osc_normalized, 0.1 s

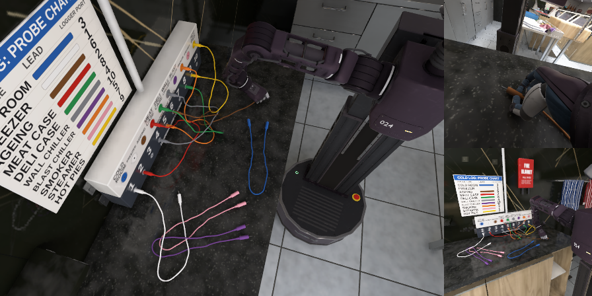R 7 -469 1, -41 7 -91, 16 99 0, 0, tips 15 29 89, 15 47 91, 6 36 54, -8 34 49, -18 34 44. Base. Camera 758 -249 903, -43 -25 -87, -45 89 -3

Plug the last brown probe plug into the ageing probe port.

[-0.001, 0.001, 0.086, 0.000, 0.000, 0.000, 1.00, -0.005, -0.024, 0.014, -0.007, 0.016, 0.014, 0.000, 0.000, 0.000, 0.000, 0.006, -0.005, 0.000, 0.000, 0.000, 0.000, 0.000, 0.000]
